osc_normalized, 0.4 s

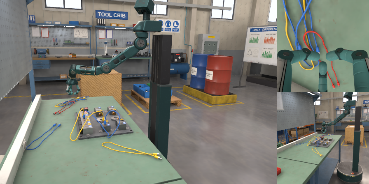R 621 -193 939, 0 0 -100, -24 97 0, 16, tips 0 -16 137, 14 8 137, -14 8 136. Base. Camera 683 1664 1414, -33 -91 -24, -94 33 2

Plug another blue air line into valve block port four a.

[0.001, -0.001, -0.217, 0.000, 0.000, 0.000, 0.78, 0.000, 0.000, 0.000, 0.000, 0.000, 0.000, 0.000, 0.000, 0.000, 0.000, 0.000, 0.000]
